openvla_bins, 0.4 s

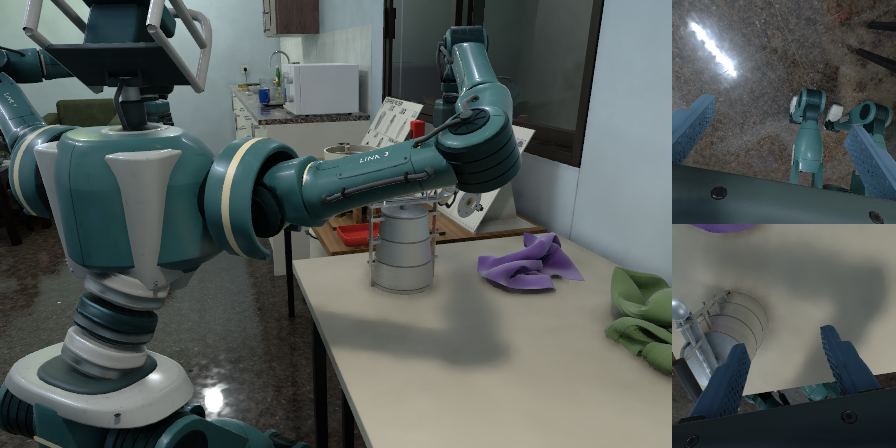R 216 -94 890, 2 95 31, 28 30 -91, 60. L -455 -181 1244, 1 95 32, 91 12 -40, 110. Base. Camera 455, -1 -95 -32

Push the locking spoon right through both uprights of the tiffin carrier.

126 131 120 127 128 127 140 128 128 128 128 128 128 255 128 128 128
